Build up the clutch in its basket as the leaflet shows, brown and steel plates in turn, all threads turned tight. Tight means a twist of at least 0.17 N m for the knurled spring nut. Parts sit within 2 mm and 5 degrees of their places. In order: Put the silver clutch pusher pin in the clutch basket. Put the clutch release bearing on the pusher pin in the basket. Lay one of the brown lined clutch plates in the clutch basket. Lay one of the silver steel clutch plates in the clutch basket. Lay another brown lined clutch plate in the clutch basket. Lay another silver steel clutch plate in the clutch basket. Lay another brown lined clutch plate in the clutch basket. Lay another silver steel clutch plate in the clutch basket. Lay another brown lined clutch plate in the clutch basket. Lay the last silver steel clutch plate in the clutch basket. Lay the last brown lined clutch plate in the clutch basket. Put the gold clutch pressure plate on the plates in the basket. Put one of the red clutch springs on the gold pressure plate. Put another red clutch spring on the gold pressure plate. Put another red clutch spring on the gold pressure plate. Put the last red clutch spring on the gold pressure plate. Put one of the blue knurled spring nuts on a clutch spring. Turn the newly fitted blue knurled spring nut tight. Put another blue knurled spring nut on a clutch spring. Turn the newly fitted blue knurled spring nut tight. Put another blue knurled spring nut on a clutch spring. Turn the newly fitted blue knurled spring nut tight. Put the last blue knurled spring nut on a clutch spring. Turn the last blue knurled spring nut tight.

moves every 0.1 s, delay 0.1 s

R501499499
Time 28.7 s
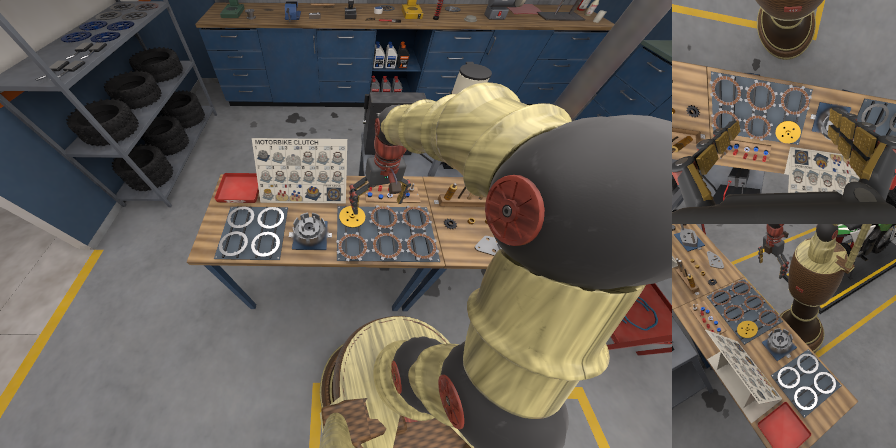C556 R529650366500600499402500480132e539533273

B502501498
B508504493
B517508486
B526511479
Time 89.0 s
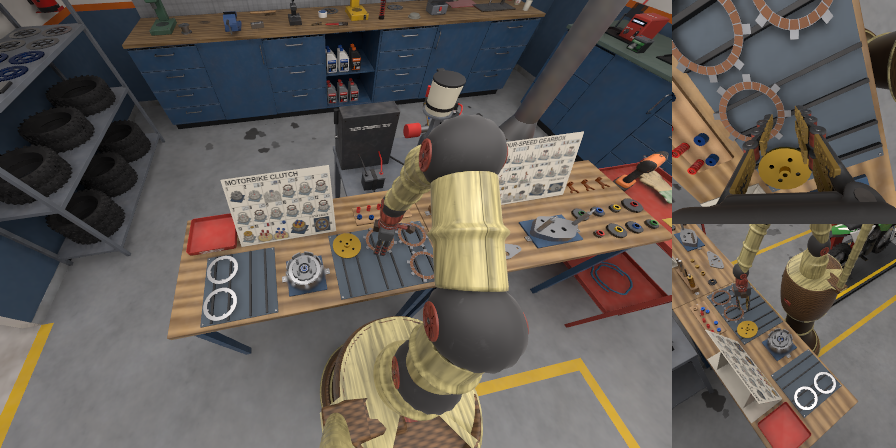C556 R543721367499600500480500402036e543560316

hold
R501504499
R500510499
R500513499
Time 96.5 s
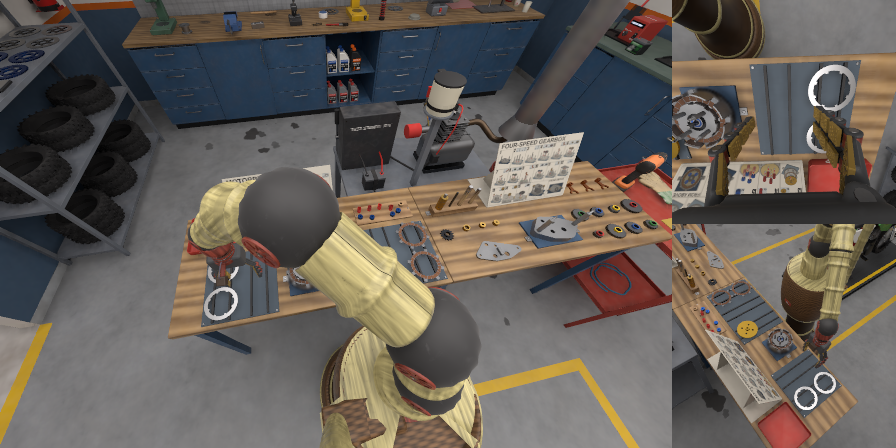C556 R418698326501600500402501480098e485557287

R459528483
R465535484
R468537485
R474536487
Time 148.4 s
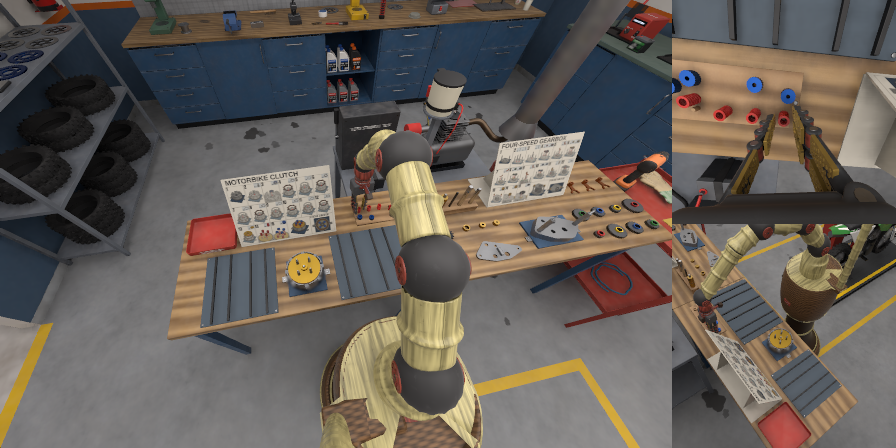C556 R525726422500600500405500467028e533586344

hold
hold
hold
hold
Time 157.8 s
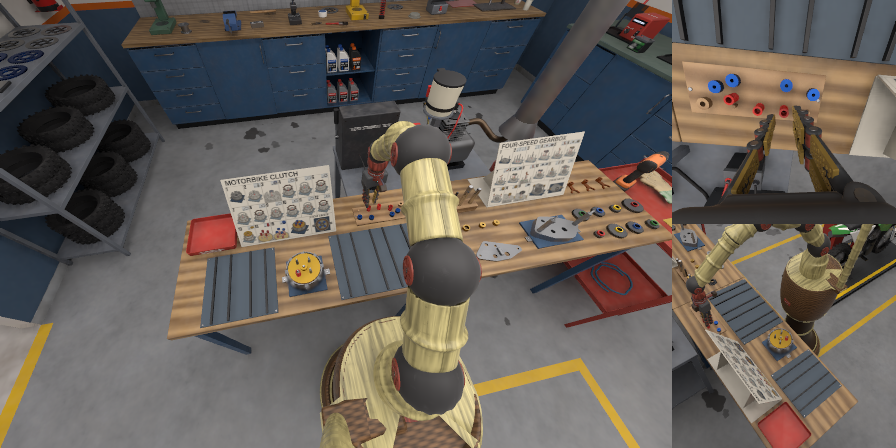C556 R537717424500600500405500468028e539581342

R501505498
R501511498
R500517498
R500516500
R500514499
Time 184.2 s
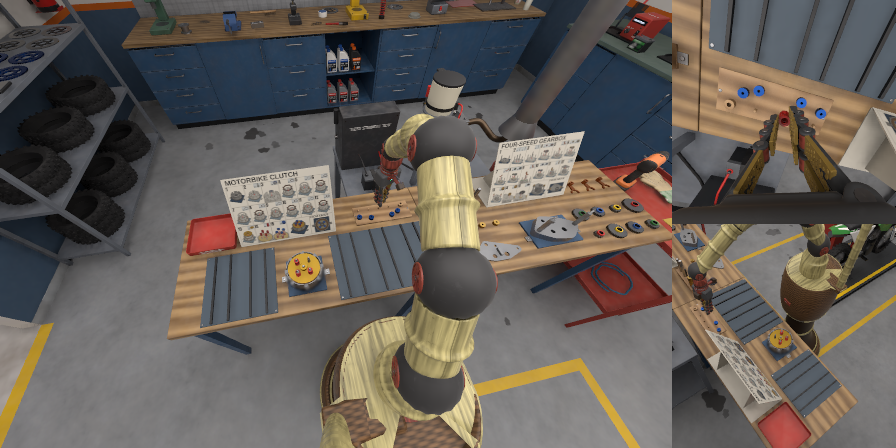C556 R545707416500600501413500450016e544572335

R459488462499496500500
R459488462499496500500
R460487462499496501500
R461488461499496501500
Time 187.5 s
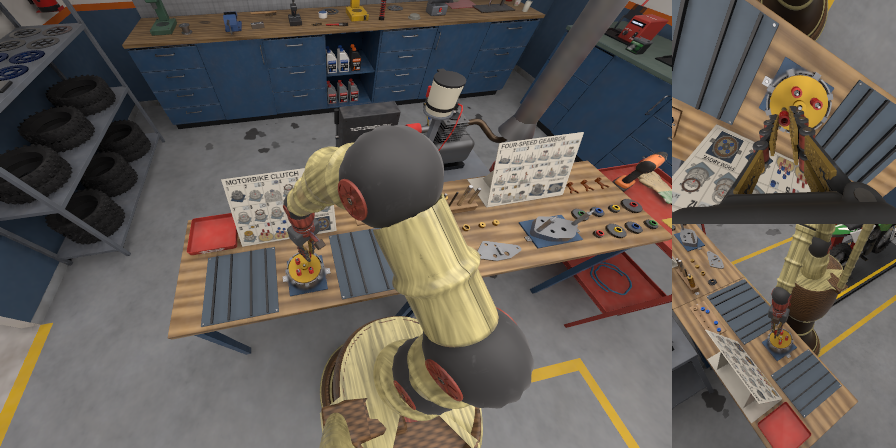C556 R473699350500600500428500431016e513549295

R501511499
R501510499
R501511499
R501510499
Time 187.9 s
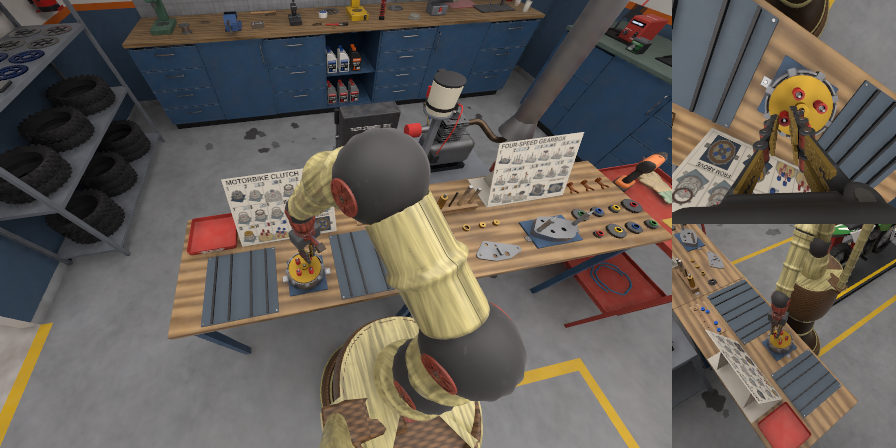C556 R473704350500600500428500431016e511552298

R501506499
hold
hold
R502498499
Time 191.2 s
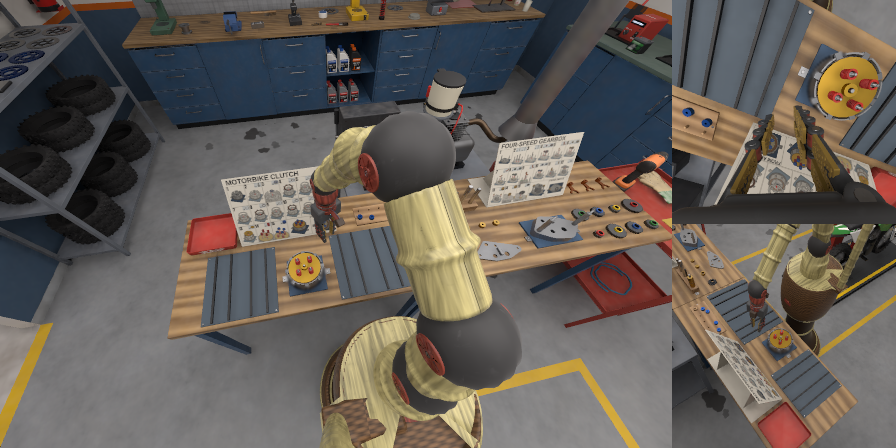C556 R491698372500600499419499442033e520552306

R536515539501511500500
R536517540501512499500
R535518540501512499500
R534518540501511499500
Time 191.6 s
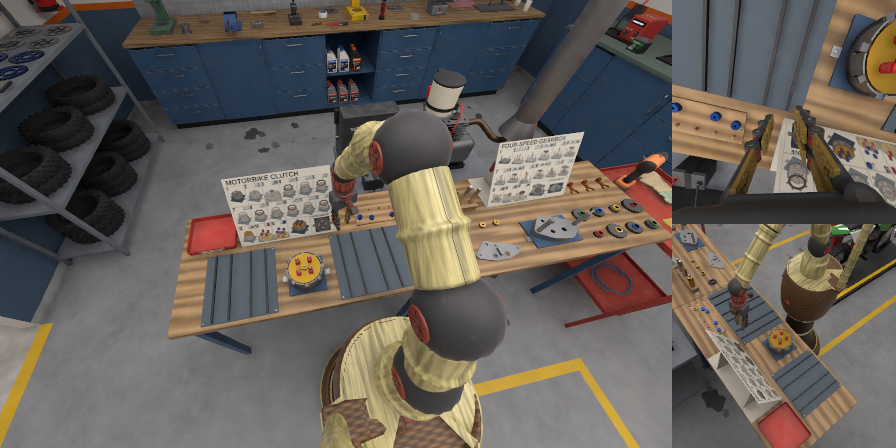C556 R505704388499600499410499456033e525559318

R535518540501510500500
R534519539501510500500
R531517535501508499500
R525516528502506499500
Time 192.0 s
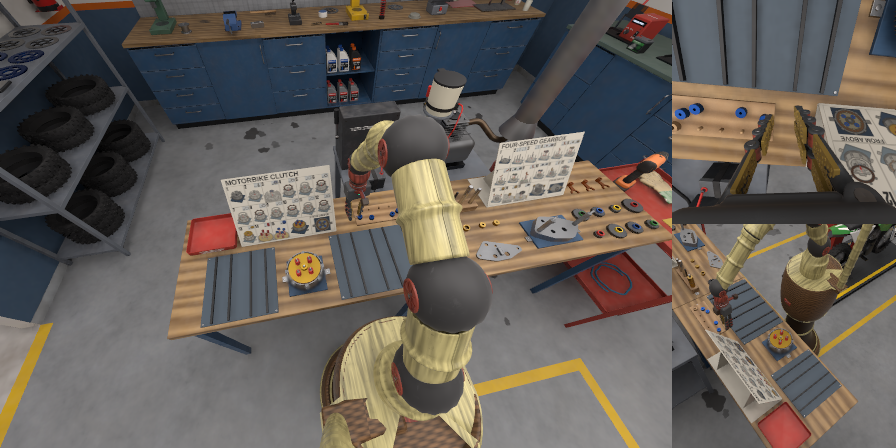C556 R519712405499600498405499469033e531569330

R516515516502504499500
R507514506501503500500
R501509501
hold
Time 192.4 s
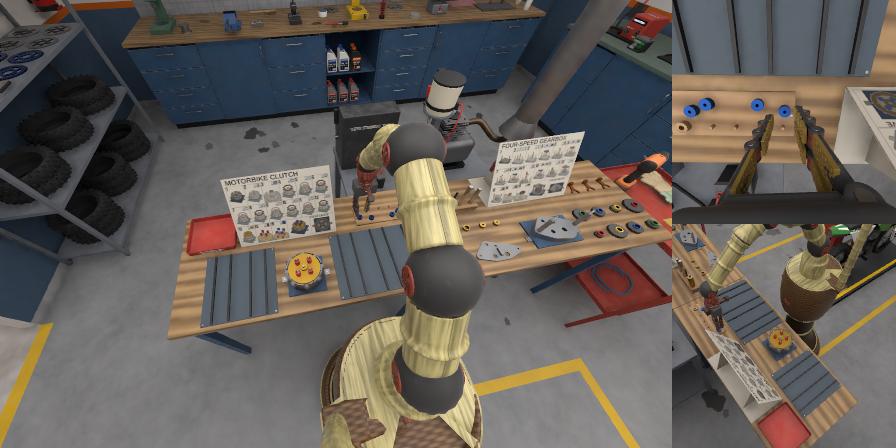C556 R526719413500600499403499476033e533576337

hold
hold
hold
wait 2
R499499498
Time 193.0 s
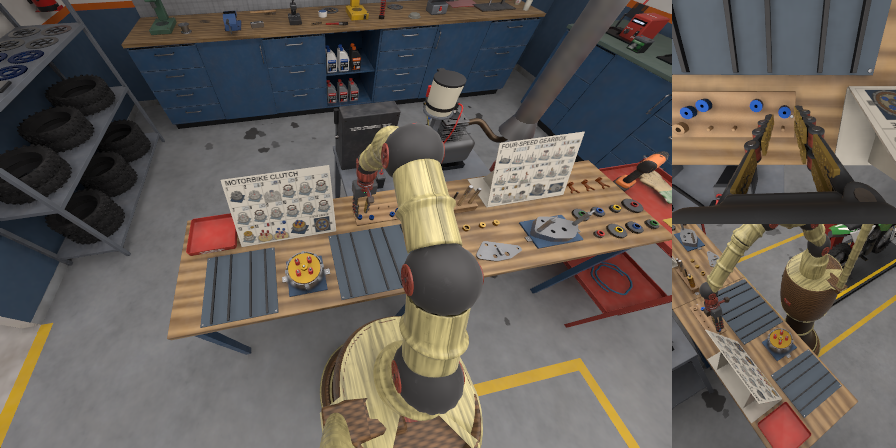C556 R526720413500600500403500476033e534577337

hold
hold
hold
R501504499
R501510499
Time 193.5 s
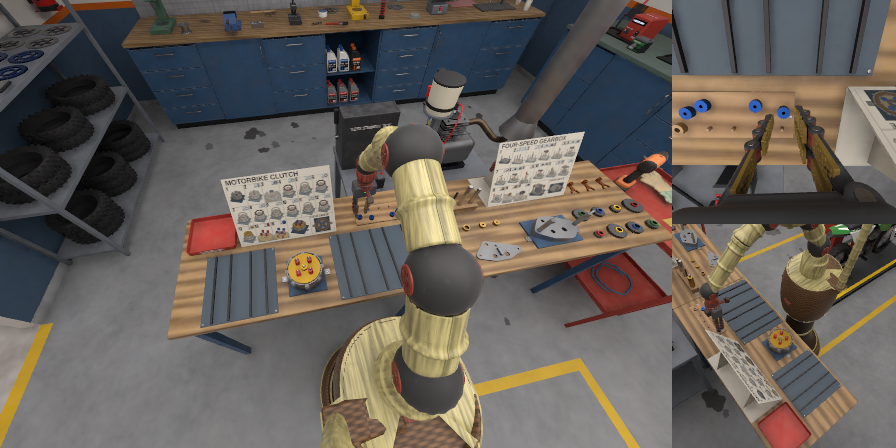C556 R526720413500600500403500476033e533577337

R501515499
R501515499
R501512498
R501507499
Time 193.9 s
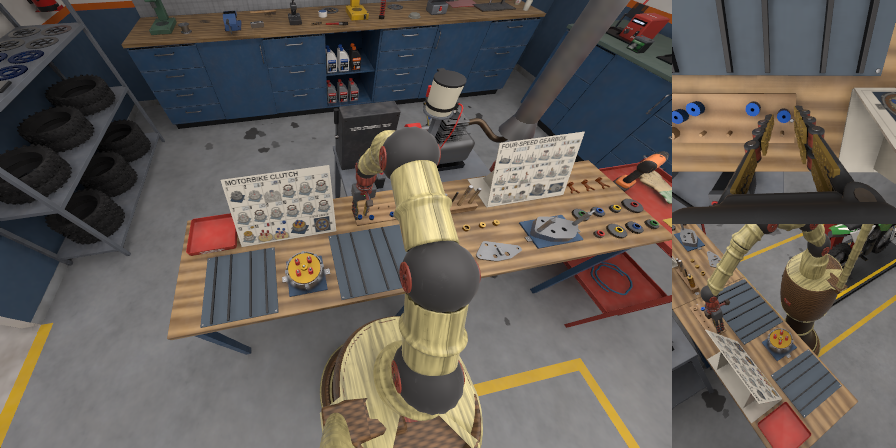C556 R526726413500600499403500476033e533581340

R501503499
hold
hold
hold
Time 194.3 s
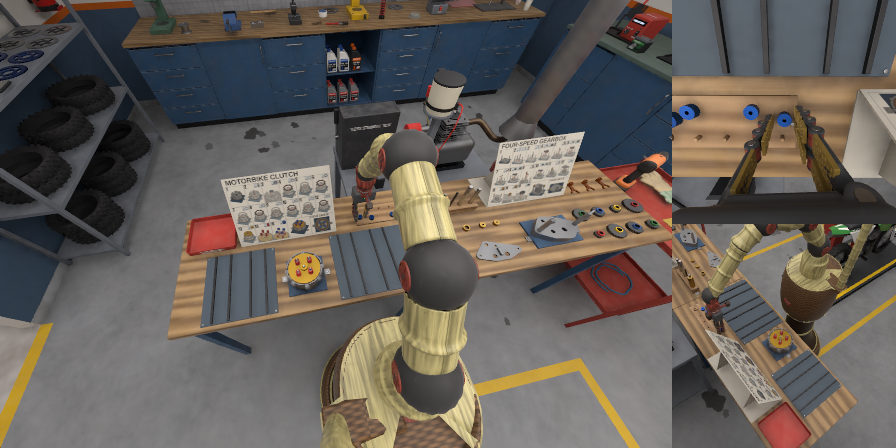C556 R526728413500600499403500476033e533582340

R500498499500500500479
hold
hold
hold
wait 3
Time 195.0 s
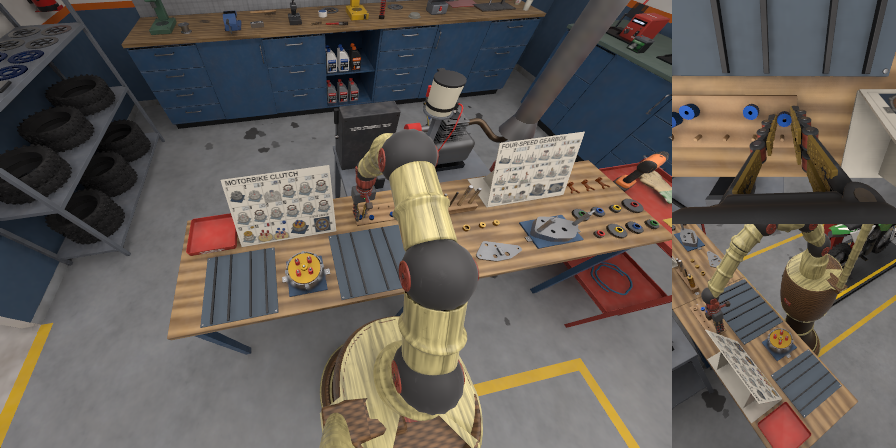C556 R526728413500600499403500476022e533582340

hold
hold
hold
R501493499
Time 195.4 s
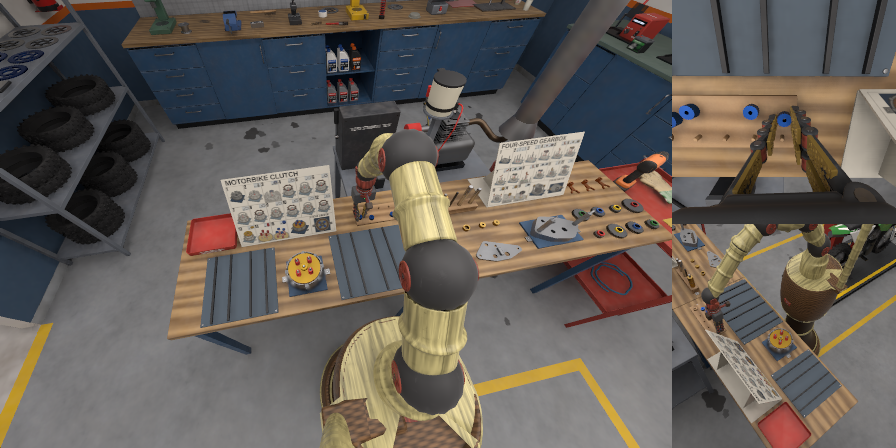C556 R526728413500600499403500476021e533582340

R501484499
R498472496501497500500
R492462489500492500500
R484461479500481500500
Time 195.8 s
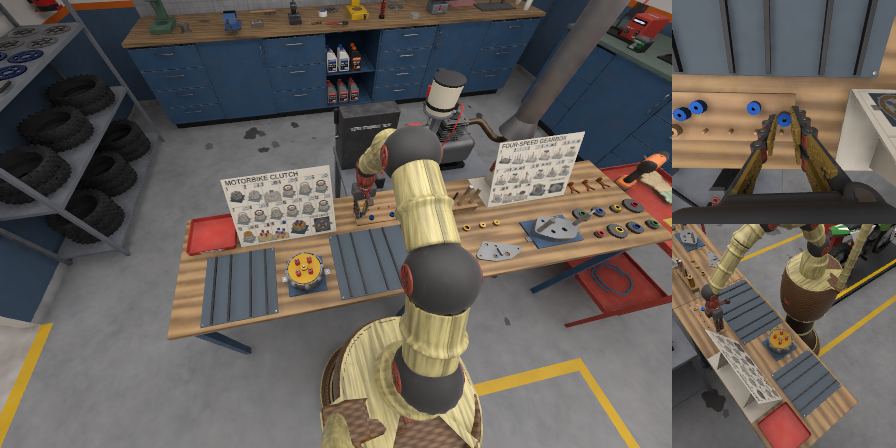C556 R525721411500600500404500473021e533578337

R475469469499467499500
R471478463499456499500
R470482464499451500500
R473483467499450500500
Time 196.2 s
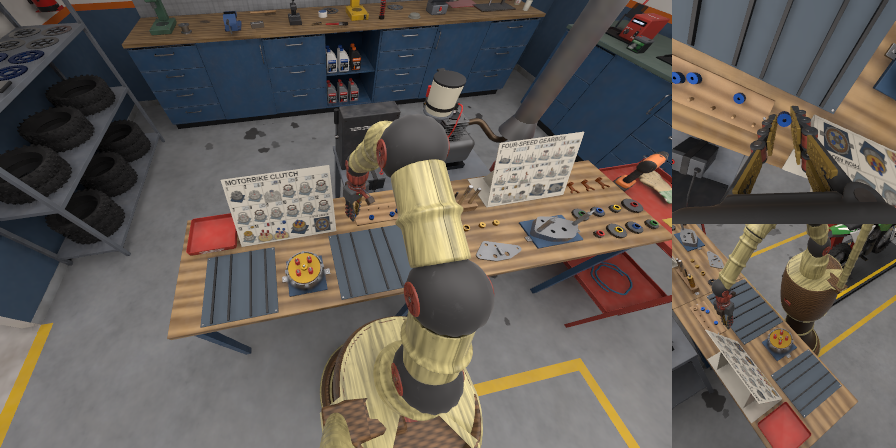C556 R515709400501600500428501431021e529566327

R475484468499450500500
R476484470499449500500
R477485470499449501500
R477485471499450501500
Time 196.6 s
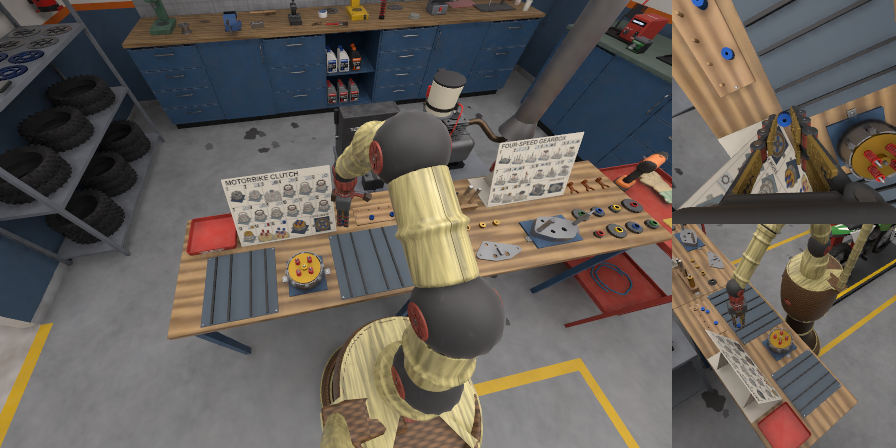C556 R504703387501600500492500400021e525559317

R477486471500450500500
R476487470500450500500
R476489469499450500500
R476490468499450500500
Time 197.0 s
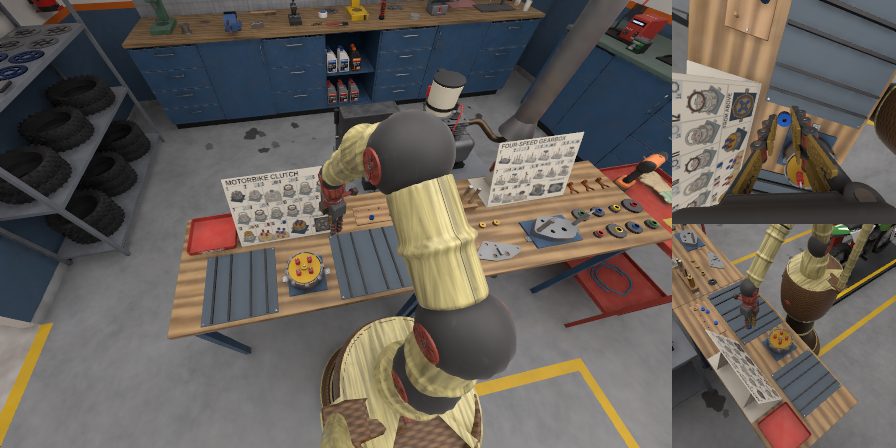C556 R494698376500600500559500419021e521553308

R475491468499449500500
R473493465500450501500
R470495462499450501500
R471498463499455501500
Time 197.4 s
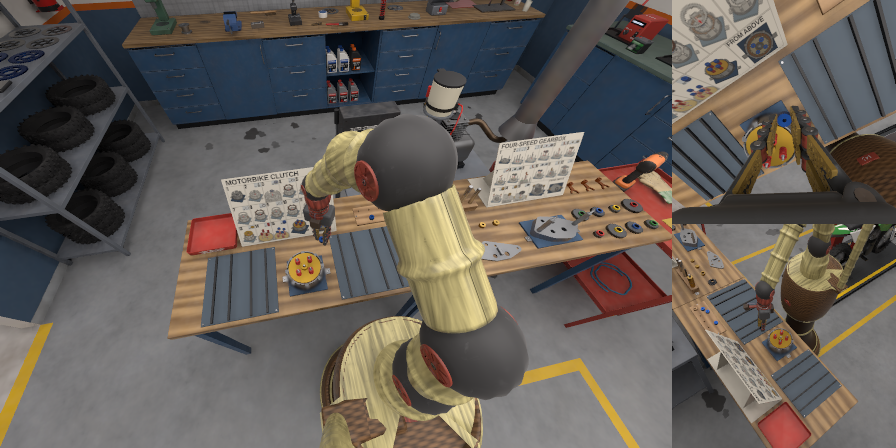C556 R483695362500600500598500478021e518549300

R473501467499463500500
R481506476500476501500
R490511486500489501500
R498510495
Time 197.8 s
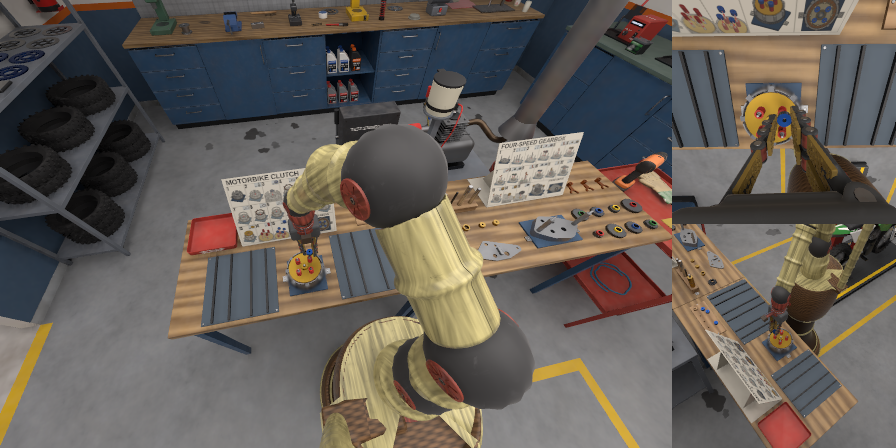C556 R474697351501600500597499524021e514548294

R501504499
hold
R501498499500500500500
hold
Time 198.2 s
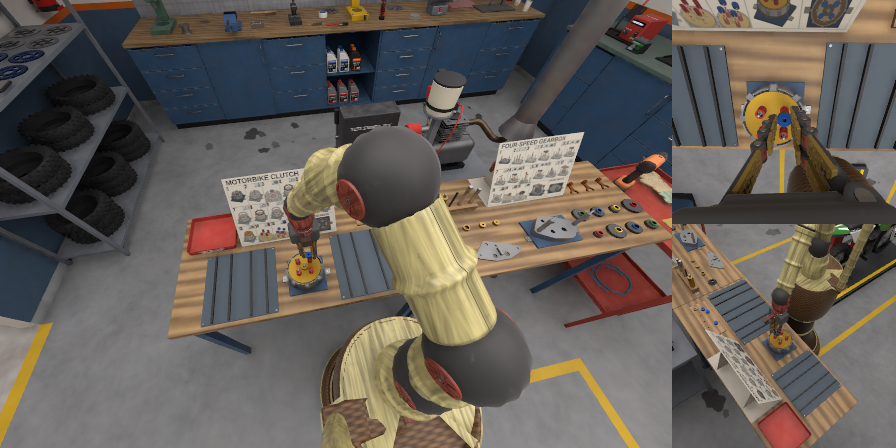C556 R473699350500600500597500525021e513549295

R500499499500494500500
R500500499500485500500
R501502499500483500500
R502503499500490500500
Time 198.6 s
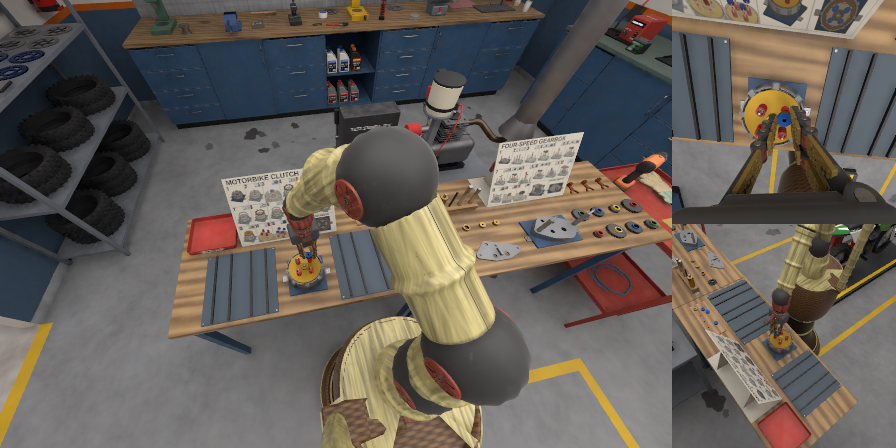C556 R473700350500600500593500538021e512550295

R501503499
hold
R501499499
hold
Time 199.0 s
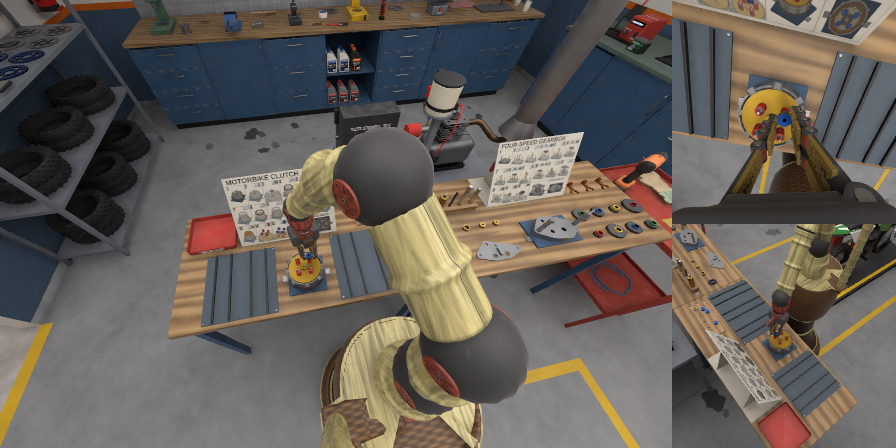C556 R473702350500600500591500542021e512550296

hold
hold
hold
R502498499
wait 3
R501501500
R501503500500503501500
R501503499500522501500
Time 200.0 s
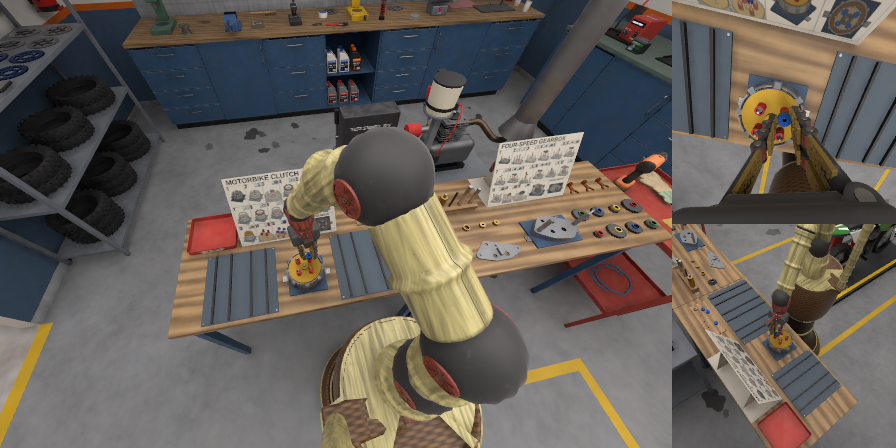C556 R473702350500600500591500542021e512551296

R501500499500542500500
R501500499500553500500
R501500499500555500500
R501500499500555500500
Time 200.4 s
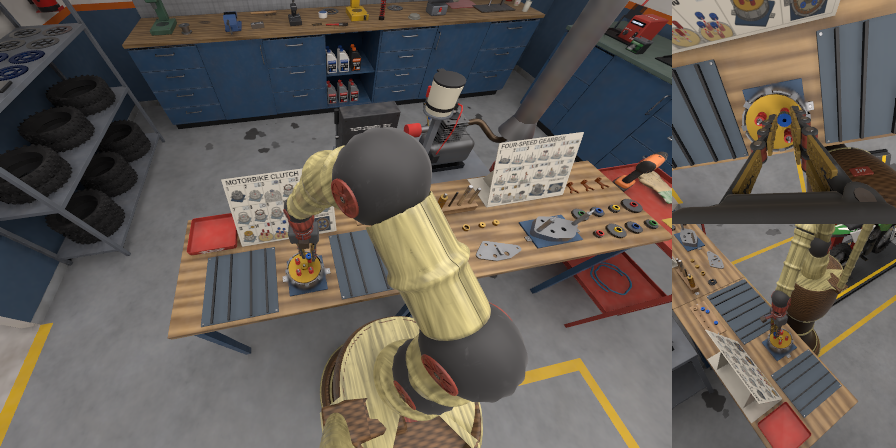C556 R473703350500600500600500495021e511551297

R501500499500555501500
R501500499500555501500
R501500499500555501500
R501500499499555500500
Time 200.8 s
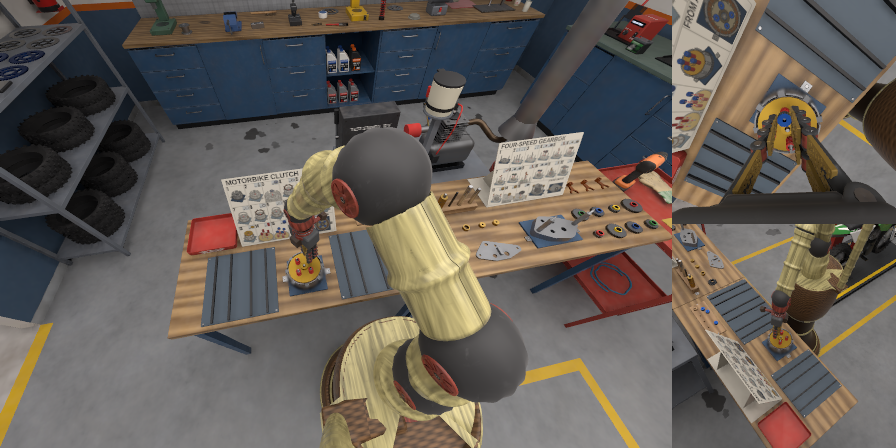C556 R473703350500600500567500426021e511551297

R501500499499556501500
R501500499500556501500
R501500499500555501500
R501500499500555500500
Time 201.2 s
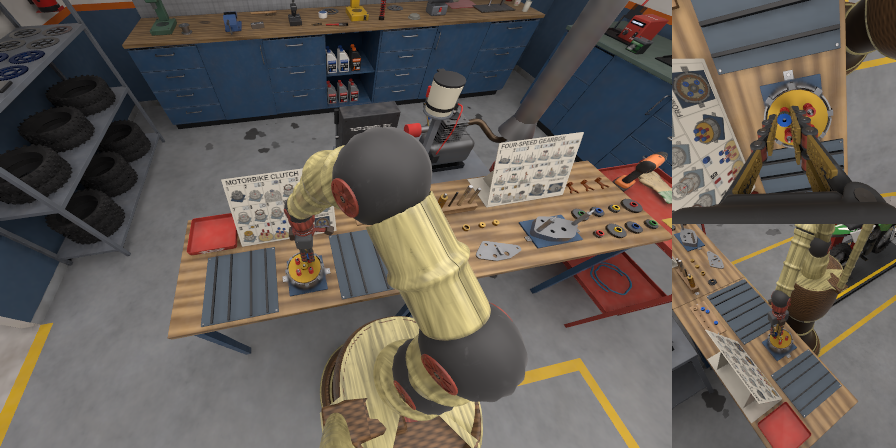C556 R473703350500600500494500400021e511551297

R501500499500555500500
R501500499500555501500
R501500499500555501500
R501500499500556501500
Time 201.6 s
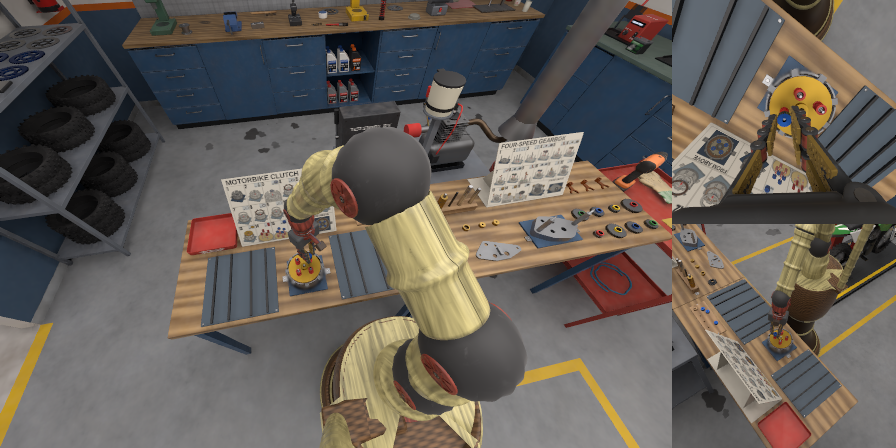C556 R473703350500600500425500434021e511551297

R501500499500556501500
R501500499500555501500
R501500499500555501500
R501500499500555501500
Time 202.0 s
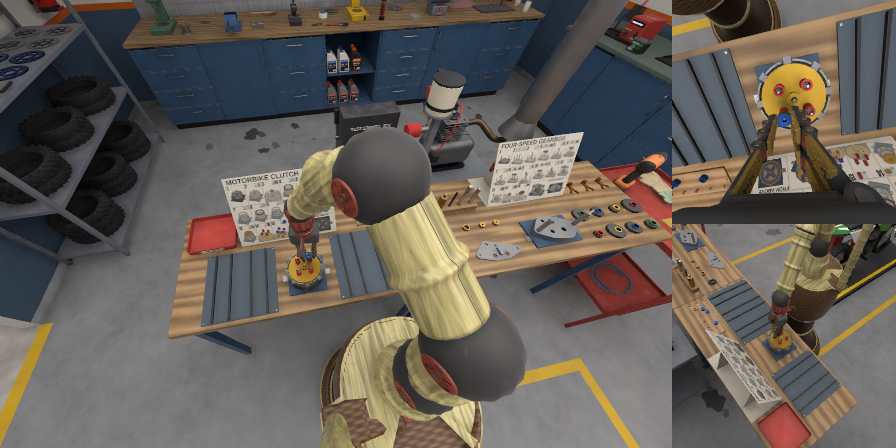C556 R473703350501600500400501506021e511551297

R501500499500555501500
R501500499500555501500
R500500499500556501500
R500500499500556501500
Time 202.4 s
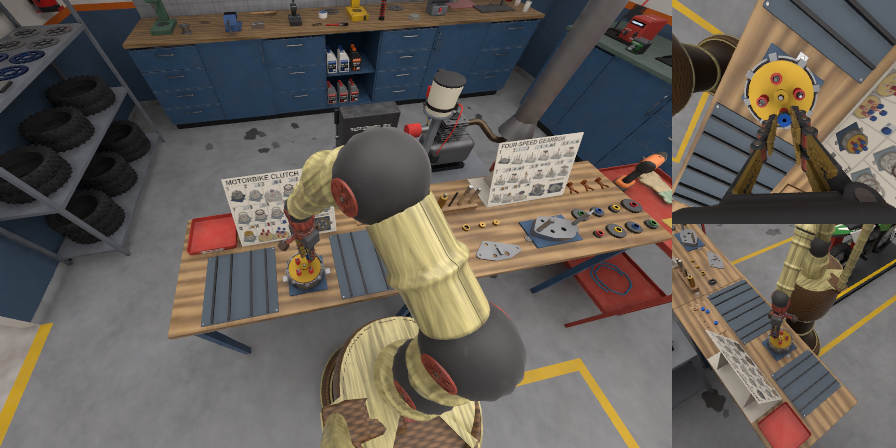C556 R473703350500600500434501575021e511551297

R501500499500555501500
R501500499500555500500
R501500499500555500500
R501500499500555500500
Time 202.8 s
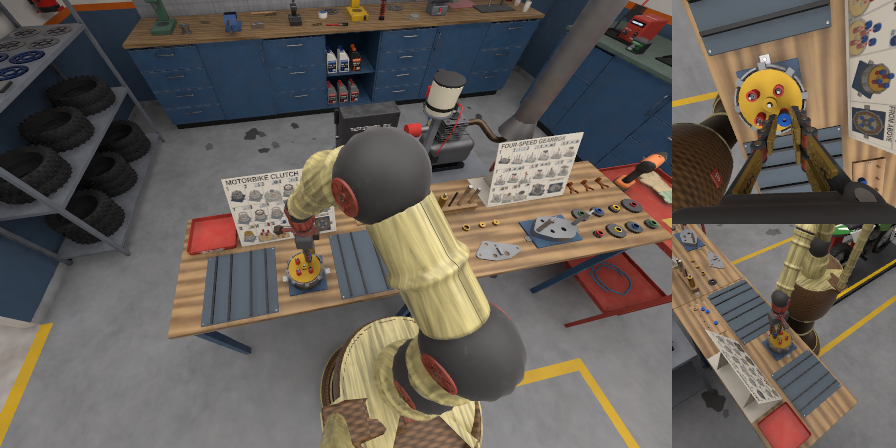C556 R473703350500600499507501600021e511551297

R501500499500552500500
R501500499500534500500
hold
hold
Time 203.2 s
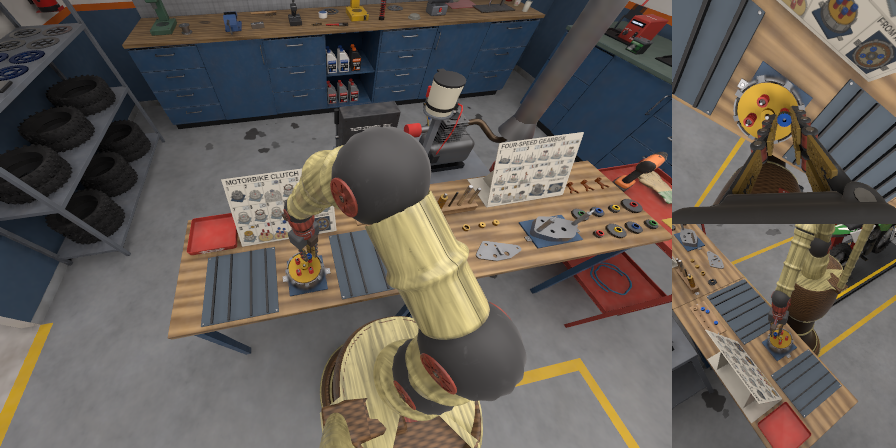C556 R473703350500600500568500574021e511551297

hold
R501500499500500500510
R501500499500500500506
hold
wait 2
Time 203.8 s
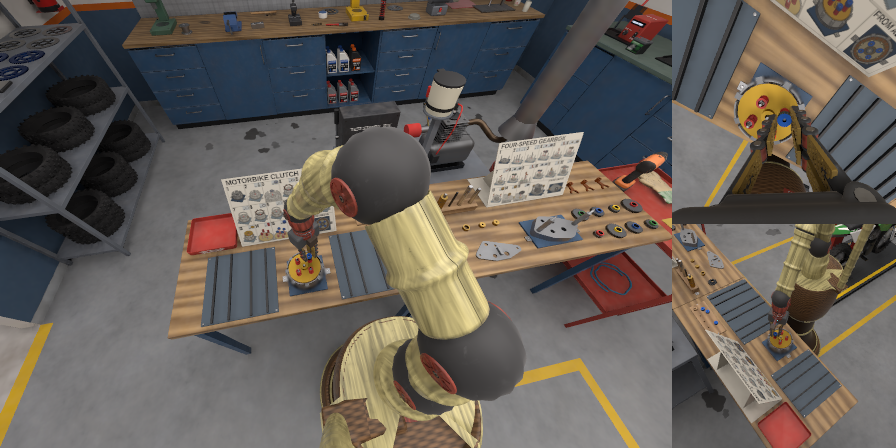C556 R473703350500600500569500572023e511551298

hold
R502497499501487501500
R502497499501465500500
R502497499500448500500
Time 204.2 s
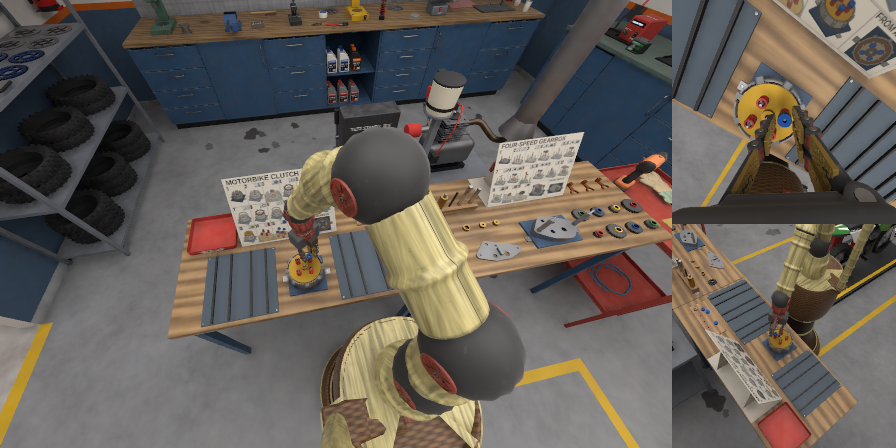C556 R473703350500600500565500576027e511551297

R501498499500443500500
R501498500500442500500
R501498499500442500500
R501497499500441500500
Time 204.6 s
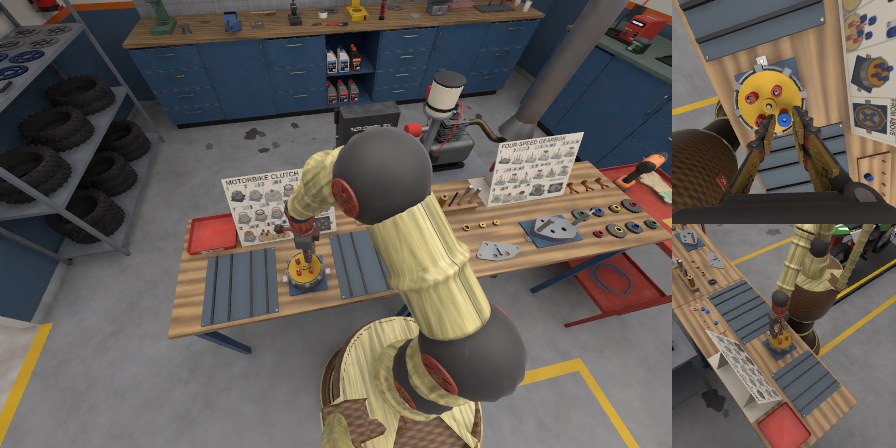C556 R473703350500600500493500600027e511551297

R502498499500441500500
R502498499500442500500
R502499499500442500500
R501498500501442500500
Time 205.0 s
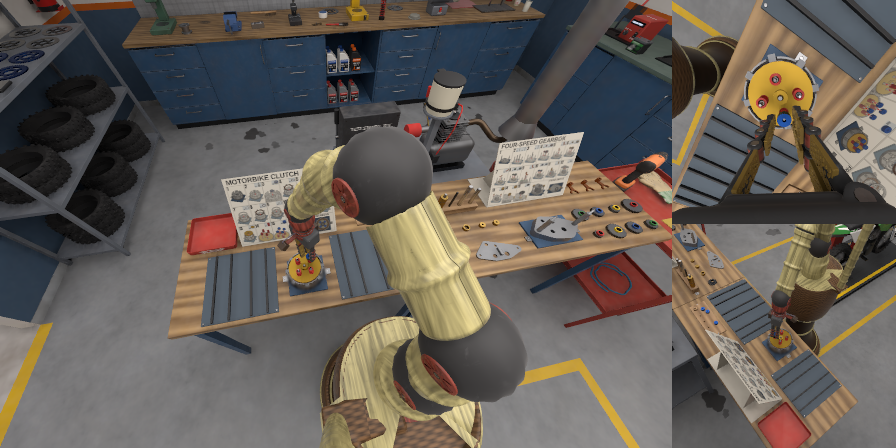C556 R473703350500600500421500562027e511551297

R501498500501442500500
R501498499500442500500
R501499499500441500500
R501499500500441500500
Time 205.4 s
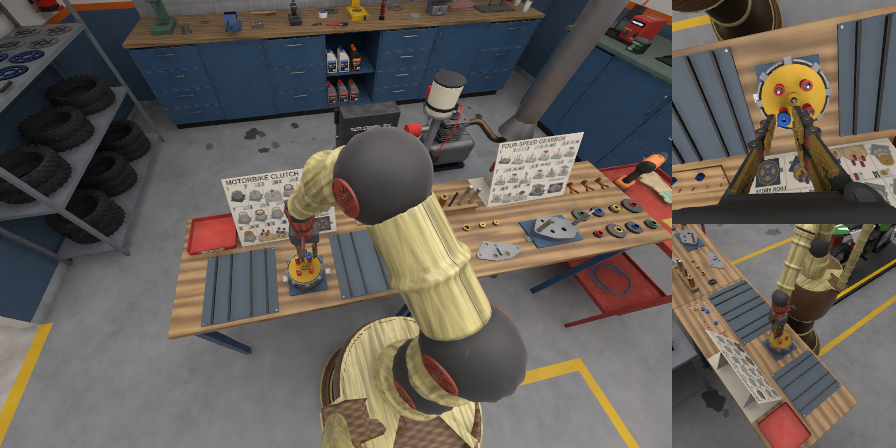C556 R473703350500600500401500484027e511551297

R501498500501442500500
R501498500501442500500
R501498499500442500500
R501499499500442500500
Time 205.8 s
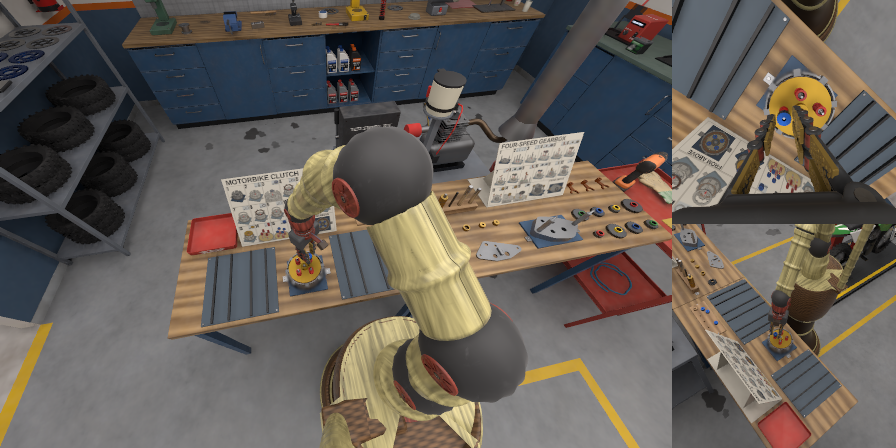C556 R473703350500600500446500416027e512551297

R501498499501442500500
R501498499501441500500
R501498499501441500500
R501499499500442500500
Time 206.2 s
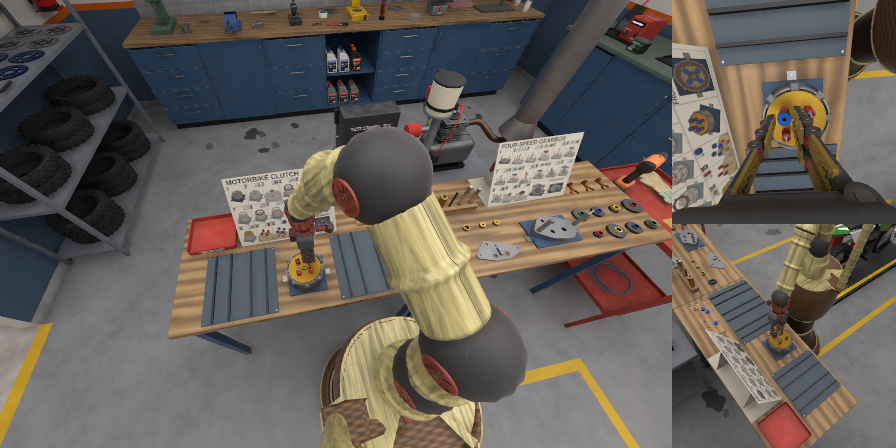C556 R473703350500600500526500403027e512551297

R501499499500442500500
R501498499501442500500
R501498499501442500500
R502498499500454500500
